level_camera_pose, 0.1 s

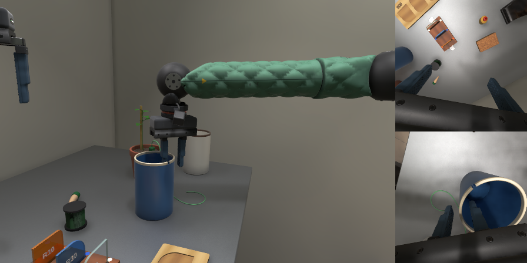R -55 228 610, 0 100 0, -90 0 -43, 32. L -323 45 361, 0 100 0, -90 0 -44, 110. Camera 357, 1 23 97, 100 -5 0
R486557403500600500410500457032 L419511340500600500410500456110

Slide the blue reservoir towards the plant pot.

R486557403500600500410500456000
